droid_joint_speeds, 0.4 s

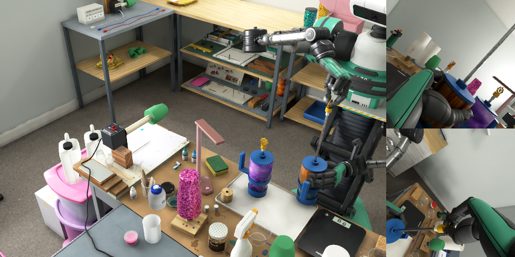R joints 97 42 -67 114 91 -65 -21, 453 1 444, 44 6 -90, 4 100 9, 0, tips 14 40 124, 24 52 126, 6 52 125, -10 43 56, -22 42 51. L joints 40 41 -90 103 105 55 20, 463 -7 155, 50 -86 -5, -85 -48 -23, 69, tips 37 -6 123, 21 -92 124, 3 -88 125, -13 -86 122, -28 -84 110. Torso joints 286. Base. Camera 1502 286 1051, -63 -51 -58, -63 78 0

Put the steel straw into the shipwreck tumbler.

[-0.05, 0.01, -0.03, 0.03, -0.05, 0.04, 0.01, 1.00, 0.000, 0.000, 0.000, 0.000, 0.000, 0.000, 0.000, 0.000, 0.000, 0.000, 0.000, 0.000, 0.000, 0.000, 0.000, 0.00, 0.00, 0.00, 0.00, 0.00, 0.00, 0.00, 0.43, 0.000, 0.000, 0.000, 0.000, 0.000, 0.000, 0.000, 0.000, 0.000, 0.000, 0.000, 0.000, -0.008, 0.000, 0.000, 0.000, 0.000, 0.000, 0.000]
